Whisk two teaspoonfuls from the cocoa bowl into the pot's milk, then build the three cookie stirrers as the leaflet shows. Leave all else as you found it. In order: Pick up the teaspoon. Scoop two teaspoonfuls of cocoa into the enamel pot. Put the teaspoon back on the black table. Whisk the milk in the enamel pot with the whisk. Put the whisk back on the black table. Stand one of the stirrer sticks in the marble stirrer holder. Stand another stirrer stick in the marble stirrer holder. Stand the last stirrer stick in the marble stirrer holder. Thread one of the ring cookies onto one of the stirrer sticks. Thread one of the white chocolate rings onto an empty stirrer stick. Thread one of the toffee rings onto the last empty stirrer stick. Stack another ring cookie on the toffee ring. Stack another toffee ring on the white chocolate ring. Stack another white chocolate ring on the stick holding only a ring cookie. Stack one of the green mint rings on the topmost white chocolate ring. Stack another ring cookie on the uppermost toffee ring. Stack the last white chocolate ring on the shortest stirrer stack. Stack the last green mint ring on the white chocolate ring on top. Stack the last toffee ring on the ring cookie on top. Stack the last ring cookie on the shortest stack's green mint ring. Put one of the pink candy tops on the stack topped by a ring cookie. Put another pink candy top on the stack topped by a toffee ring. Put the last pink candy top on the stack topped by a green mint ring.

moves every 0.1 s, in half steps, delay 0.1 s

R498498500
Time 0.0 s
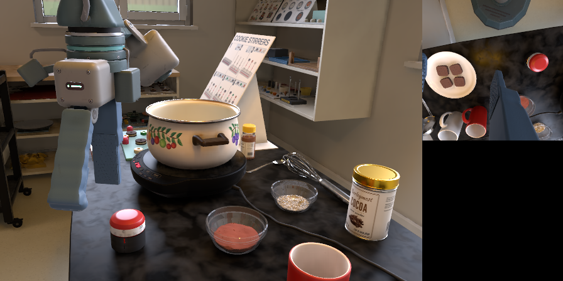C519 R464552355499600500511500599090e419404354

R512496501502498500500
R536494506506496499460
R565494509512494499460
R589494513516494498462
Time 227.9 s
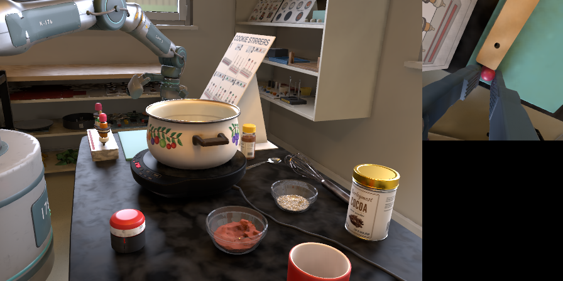C519 R460598566491599494416489448020e426496491

hold
hold
hold
hold
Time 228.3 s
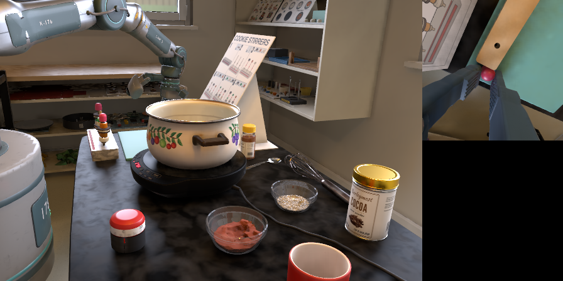C519 R460598566491599494416489448020e426496491

R498494496
hold
hold
hold
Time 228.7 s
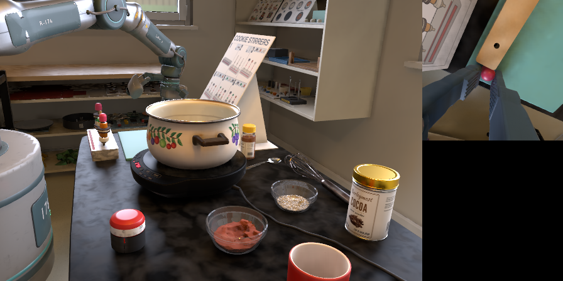C519 R460598565491599494416489448020e426495490

R498482496
R496464496
R487442489
R474434475
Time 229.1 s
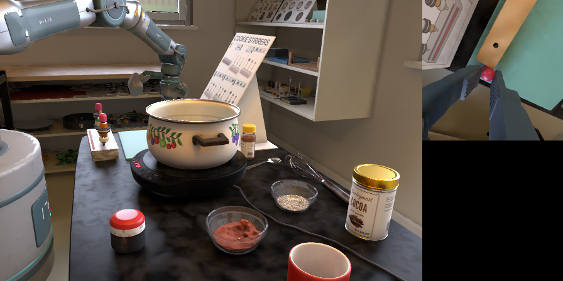C519 R460595565491599495416489448020e426493490

R456426459
R441430448
R432434441
R430438439
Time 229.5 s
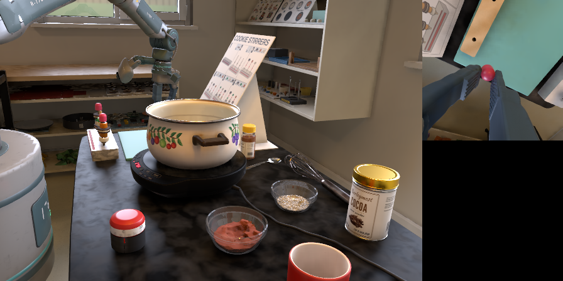C519 R452581559491599495415490448020e421473485

R426440436
R426442434
R424448434
R422454434
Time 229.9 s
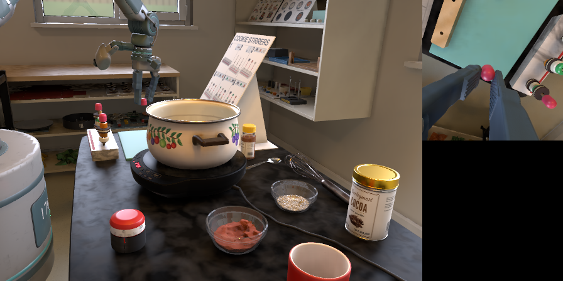C519 R435568545491600495415490448020e410449472

R419464431
R419472429
R421484432
R428492436
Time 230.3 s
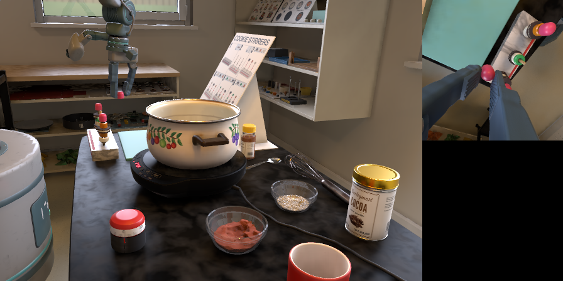C519 R419562531491600495415490448020e401437462

R443498450
R461500466
R480500482
hold
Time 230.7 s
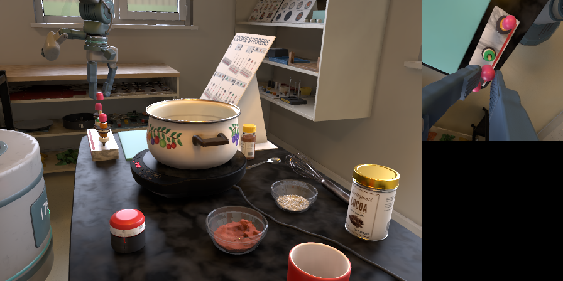C519 R409562523491599495415490448020e397434458

hold
hold
hold
R505512492498500500500
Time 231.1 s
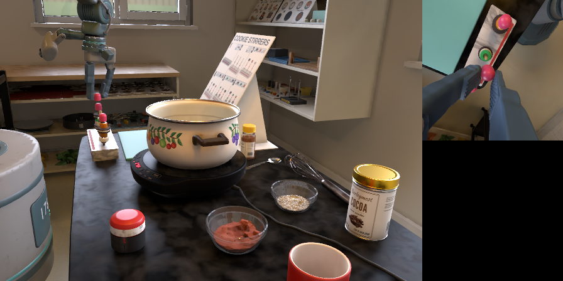C519 R409562522491599494416489448020e397433457

R511526487498500502500
R511532489498500502500
R507524493
R500512496500500500500
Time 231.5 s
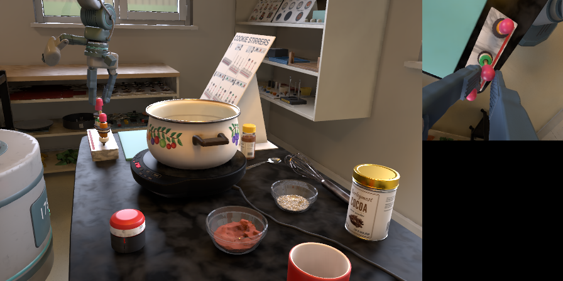C519 R411567521490599493416487448020e399436460

R500502496
hold
hold
R498498498
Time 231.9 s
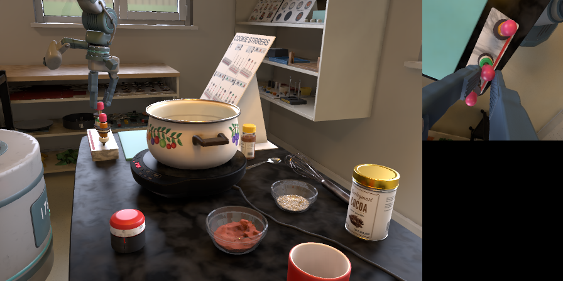C519 R411568520489599493416487448020e399436461

R498502498
R498506498
R498510498
R498510498
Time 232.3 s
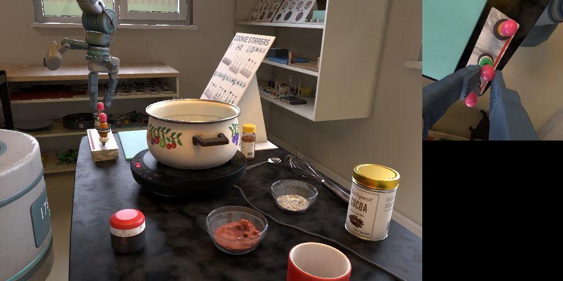C519 R411569520489599493416487448020e399437461

R498510498
R498508498
R498508498
R498508498
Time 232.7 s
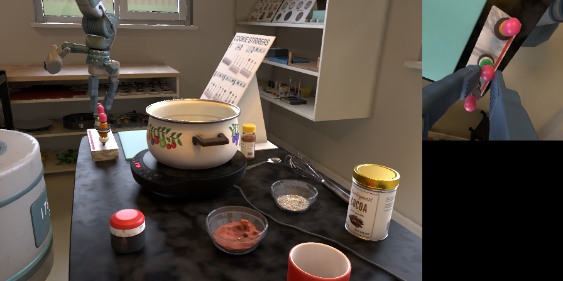C519 R411572521489599493416487448020e400438463

hold
R500500498
R498498498
hold
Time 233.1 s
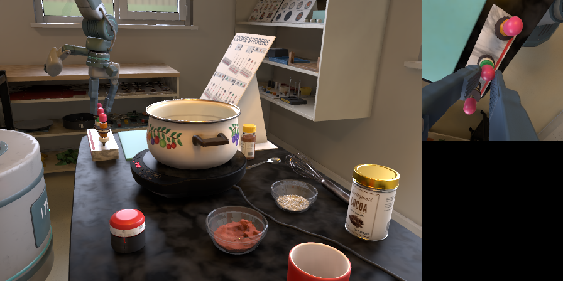C519 R411573520489599493416487448020e400438463

R498498498
hold
hold
hold
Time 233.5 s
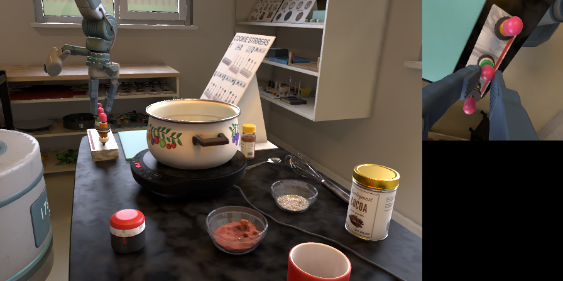C519 R411573520489599493416487448020e400438463

R500498498500500500510
R500498498500500500507
hold
hold
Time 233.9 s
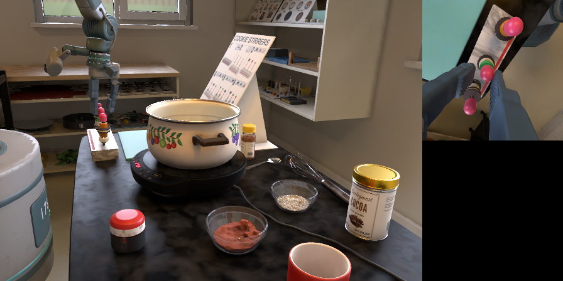C519 R411573521489599493416487448027e400438463

R498494498
R496480496
R495462493500500500540
R492440481502500498540
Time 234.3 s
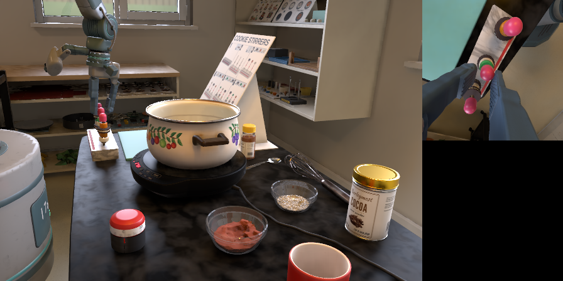C519 R411571520489599493416487448027e399437461

R489426467502500496540
R485416450505500492535
R484416440505500492500
R483424434505500490500
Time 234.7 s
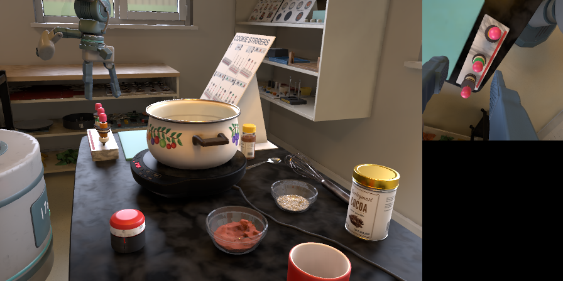C519 R409559515492600495415491448067e396429451

R483438432505500490500
R484462440505500492500
R487482452503500494500
R493496473
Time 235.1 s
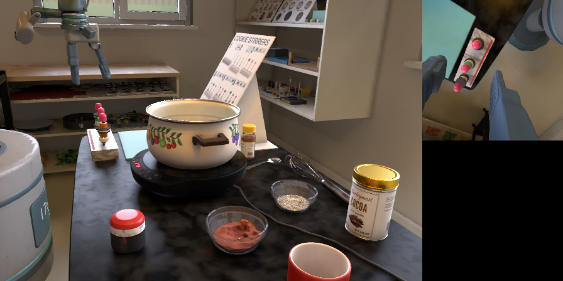C519 R405546501499600500415499448070e389420429

hold
hold
hold
hold
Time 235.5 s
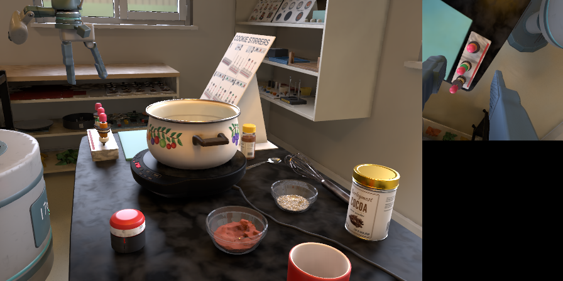C519 R405546499500600499415500447070e389419429

hold
hold
hold
hold
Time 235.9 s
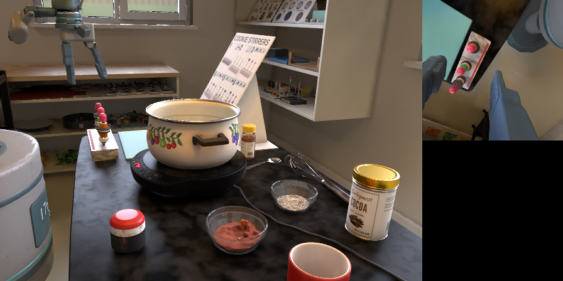C519 R405546499500600499415499448070e389419429

hold
hold
hold
hold
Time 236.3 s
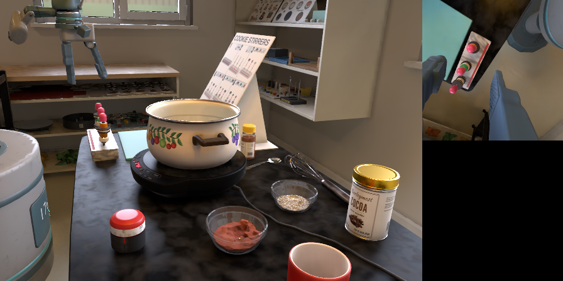C519 R405546499500600499415499447070e389419429

hold
hold
hold
hold
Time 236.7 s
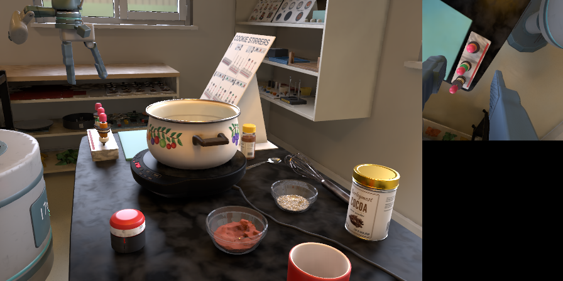C519 R405546499500600499415499447070e389419429

done
